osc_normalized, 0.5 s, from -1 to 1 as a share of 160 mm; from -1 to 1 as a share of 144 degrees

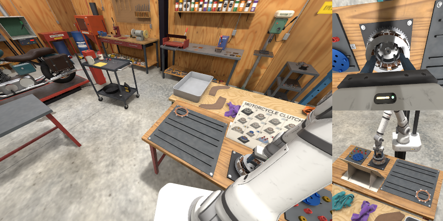R 334 -286 955, 0 0 -100, 38 92 0, 69. Base. Camera 6 164 1584, 73 12 -68, 17 -99 0

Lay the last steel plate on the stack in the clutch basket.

[0.002, 0.005, -0.177, 0.000, 0.000, 0.000, -0.31, 0.000, 0.000, 0.000]
